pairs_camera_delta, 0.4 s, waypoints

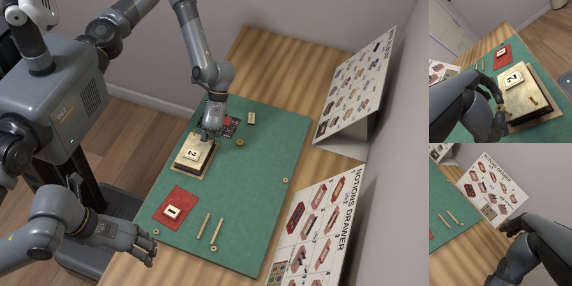R -200 232 944, -1 58 81, 99 11 -7, 96, tips 17 -13 122, 29 106 123, 6 107 125, -18 107 121. L -16 -26 1404, 0 58 81, 19 -80 57, 4, tips 17 -32 107, 25 -59 108, 6 -45 64, -14 -42 56. Base. Camera 1205, 0 -59 -81

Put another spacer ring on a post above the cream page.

R: position x=+0 y=+0 z=+0 thumb thumb_x=+0 thumb_y=+0 thumb_z=+0 | L: position x=+0 y=+1 z=+1 grip=-3 thumb thumb_x=+2 thumb_y=-4 thumb_z=-1 index index_x=+0 index_y=+5 index_z=-2 middle middle_x=+0 middle_y=+0 middle_z=+0 ring ring_x=+0 ring_y=+0 ring_z=+0 | base forward=+0 left=+0 turn_left=+0.0
